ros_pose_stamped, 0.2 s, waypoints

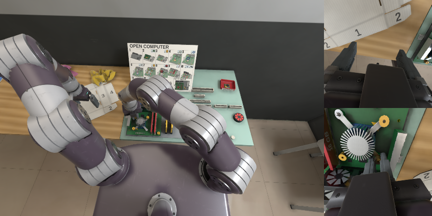R 362 184 43, -1 -1 -100, -31 95 0, 14. L 369 425 152, 1 0 -100, 0 -100 0, 94. Base. Camera 8 6 805, 48 2 -88, 5 -100 0
right_pose: {position: {x: 0.3616, y: 0.1841, z: 0.0429}, orientation: {x: 0.156, y: -0.988, z: 0.002, w: 0.003}}
right_gripper: {position: 0.0144}
left_pose: {position: {x: 0.3691, y: 0.4251, z: 0.1520}, orientation: {x: -1.000, y: 0.000, z: -0.003, w: 0.001}}
left_gripper: {position: 0.0940}
base: {forward: 0.0000, left: 0.0000, turn_left: 0.000}

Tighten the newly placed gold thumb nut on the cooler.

right_pose: {position: {x: 0.3614, y: 0.1851, z: 0.0429}, orientation: {x: -0.092, y: -0.996, z: 0.002, w: 0.000}}
right_gripper: {position: 0.0005}
left_pose: {position: {x: 0.3692, y: 0.4254, z: 0.1519}, orientation: {x: -1.000, y: 0.000, z: -0.003, w: 0.001}}
base: {forward: 0.0002, left: 0.0000, turn_left: 0.000}
